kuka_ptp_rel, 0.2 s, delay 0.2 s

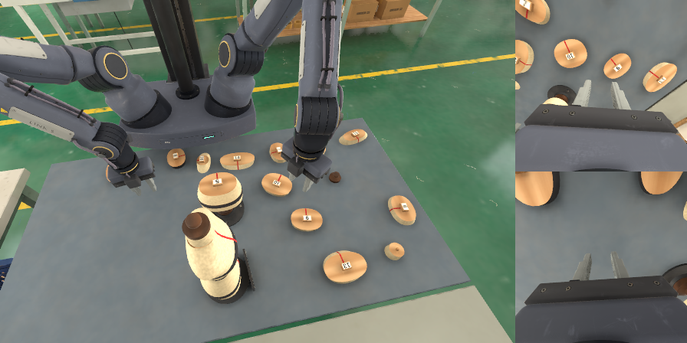R joints 22 46 32 133 -84 43 74, 315 -157 57, 0 0 -100, -16 99 0, 36. L joints 21 27 14 105 -33 52 -44, 442 296 168, 0 -1 -100, 84 55 0, 37. Torso joints 588. Base. Camera 761 137 691, -58 9 -81, 17 99 -2

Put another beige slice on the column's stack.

L: PTP_REL {A1 3.65, A2 3.44, A3 -2.41, A4 -6.28, A5 1.45, A6 0.17, A7 -0.80}
